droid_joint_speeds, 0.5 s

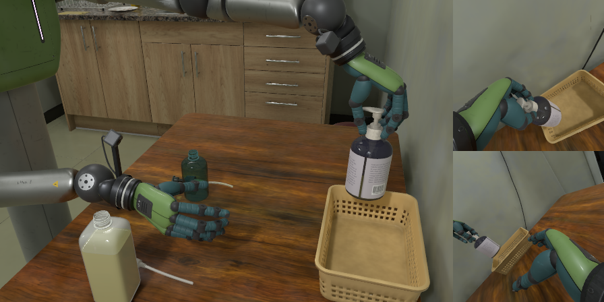R joints 6 2 -29 91 -32 -19 120, 592 27 878, 56 80 -21, 82 -58 -1, 96, tips 15 -9 124, 21 101 126, 4 102 126, -13 102 122, -28 101 104. L joints 81 15 -74 34 51 -60 40, 815 226 991, 1 1 -100, -96 -27 -1, 20, tips 15 -28 124, 22 -64 126, 4 -63 125, -13 -58 122, -28 -59 109. Camera 962 -449 1293, -51 73 -46, 83 56 -4

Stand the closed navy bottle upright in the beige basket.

[0.00, 0.00, 0.00, 0.00, 0.00, 0.00, 0.00, 0.00, 0.000, 0.000, 0.000, 0.000, 0.000, 0.000, 0.000, 0.000, 0.000, 0.000, 0.000, 0.000, 0.000, 0.000, 0.000, -0.15, -0.09, 0.01, -0.19, -0.06, 0.21, -0.01, 0.95, 0.003, -0.004, -0.001, 0.001, 0.003, -0.002, 0.000, 0.000, 0.000, 0.000, 0.000, 0.000, 0.000, 0.000, 0.000]
